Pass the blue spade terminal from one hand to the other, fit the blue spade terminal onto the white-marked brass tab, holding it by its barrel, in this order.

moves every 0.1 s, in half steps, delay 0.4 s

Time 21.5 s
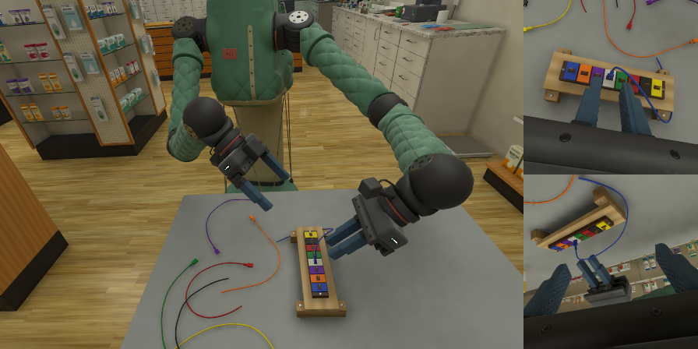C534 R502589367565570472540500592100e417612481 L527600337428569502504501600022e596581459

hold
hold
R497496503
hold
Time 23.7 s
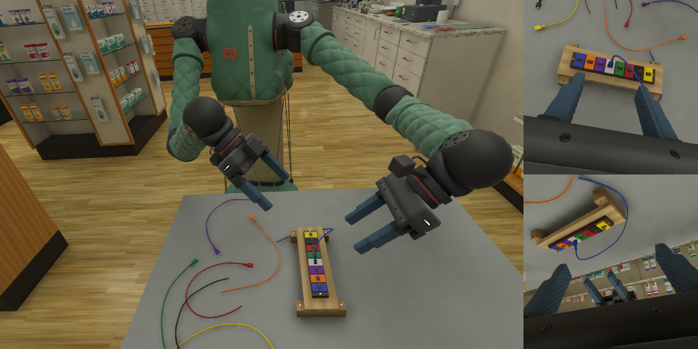C534 R502589367565570472540500592100e417612481 L534593337428569503504501600060e597578459

hold
hold
hold
hold
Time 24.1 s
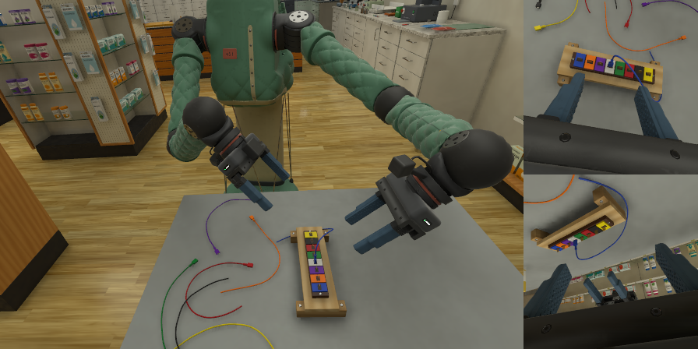C534 R502589367565570472540500592100e417612481 L534593337428569503504501600060e597578459

done
